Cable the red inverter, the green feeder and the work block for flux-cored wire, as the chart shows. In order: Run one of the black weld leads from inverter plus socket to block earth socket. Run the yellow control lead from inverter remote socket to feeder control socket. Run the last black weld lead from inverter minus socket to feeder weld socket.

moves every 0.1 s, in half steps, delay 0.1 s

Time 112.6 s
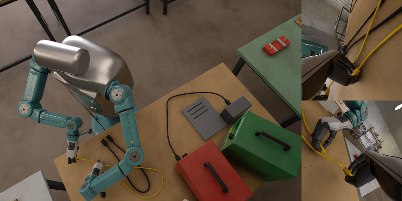C566 R385819304481595477492475404012t515533623i522561625m504560625e327781365 L416831290469594516468505405014t515469625i521439626m504440626e475773299

Lt501485496i500510497m500506498
Lt502478493i499514495m500509497
Lt502476492i499516494m501510496
hold
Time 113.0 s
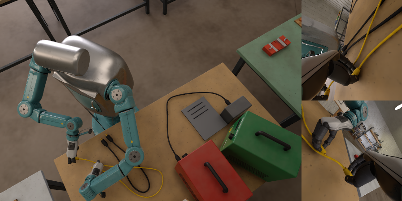C566 R385819304481595477492475404012t515533623i522561625m504560625e327781365 L416831290469594516468506405012t515467625i521440626m504441626e475773299

L498504499
hold
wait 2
R500496500 L500500500
R499482502499496502500 L500488500
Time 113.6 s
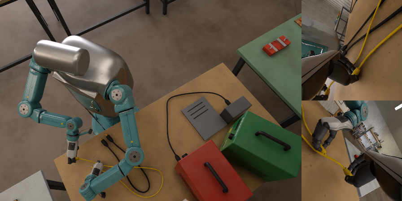C566 R385819304481595477492475403012t515533623i522561625m504560625e327781365 L416831290469594516468505405011t515467625i520440626m505441626e475773299

R498462503500494504500 L501470498
R497438505500490507500 L502444494499494502500t502483494i500512496m500507497
R496422507501488510500 L505424489498488503500
R493416507501486510500e486448482 L509408482496478507500e540458497
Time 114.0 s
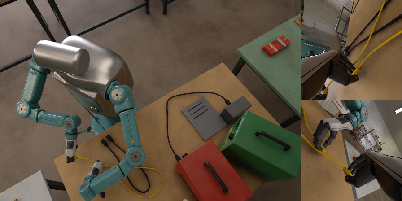C566 R384811305479595476497475403012t515533623i522561625m504560625e326777363 L416824289469594515470505405012t515467625i521440626m505441626e476771299

R493416507501486510500e485446483 L510400476495470508500e549454500
R496416507501486510500e491448485 L513398472496464510500t502481494m500508497e549456505
R496416507501486510500e492450486 L513400472496464510500t501483495e544460509
R495416508501486510500e493448489 L514398471494464510500m500507497e541460509
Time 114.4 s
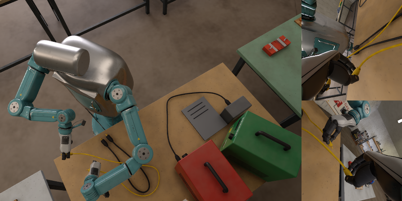C566 R383794306474593474509475404012t515533623i522561625m504560625e323767360 L418804284462592504489500401012t515467625i521440626m504441626e486762299

R492416509500486512500e489442491 L511398471494466510500e537462509
R486414510500486512500e480416494 L509400475495466511500t502482494i499511496
R479414515500486512500e466394505 L507404481495464511500
R468414520500484512500t502513496i499491497m500496499e457390520 L503406488494464510500
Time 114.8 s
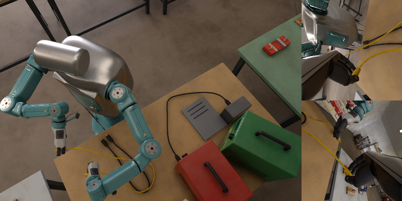C566 R381776308470591470521476405012t515533623i522561625m504560625e320753358 L420783278456589490515496401012t515468625i521441626m504442626e494754301

R458416526501482513500t502512496e450404535 L499408497495466508500
R446422530500482514500t502514496i499490497e443432545 L494412506495466508500
R434426534500480514500t502512496i499492497e439452556 L489416510494464510500
R426432539500480514500 L489418514494464510500
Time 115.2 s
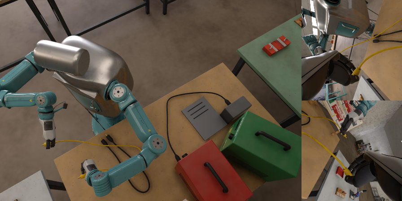C566 R372758313465587466535478409012t516533623i521561625m504560625e309734364 L420763276455585474540494409012t515468625i521441626m504442626e499747303

R421434540500482514500t502513496i499491497 L486418519494464510500
R418438540500482514500t502516495i499489496m500496498 L484420521495466511500
R418438540500480514500t502517494i499488496m501495498 L486420519495466511500
R420438541500480514500t502518494 L486420519494464510500
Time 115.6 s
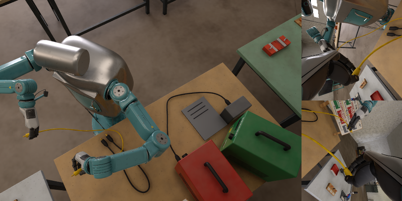C566 R356744321461583460549483415012t516533624i521561625m504559625e295728379 L417746279458581459563493423012t515468625i521441626m504442626e502742305

R420438541502482515500i500487496 L483420520494464510500
R420438541502482515500m500495498 L483418520494466510500
R418438540500482514500 L486418519495466511500e479458492
R418438540500482514500 L484420518495464511500
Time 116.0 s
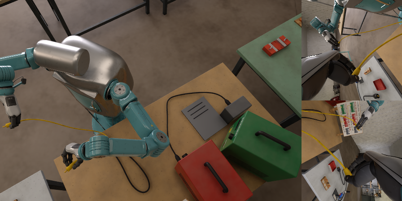C566 R339731329459579455563489423011t516534624i521561625m505559625e285727396 L414728283465576445581495442012t515468625i521441626m504442626e500736304

R418438540500482514500 L484422518494466510500
R418438540502480515500 L488434516495472508500
R421440540500480514500 L490450512496478507500
R434450534501484513500 L494474506498488503500
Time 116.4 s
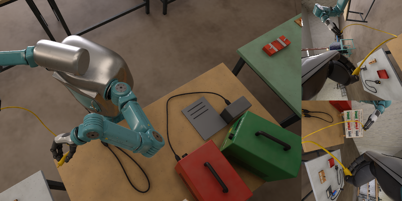C566 R321717337458575449574496433011t516534624i521561625m504559625e281727410 L411712286474571435593499463012t515468625i521441626m504442626e494727302

R451462526501490510500
R474480512 L501500498t500482494
R491492504501498503500t500512496i499491497m500497499 L501500498500500500500
L500500500
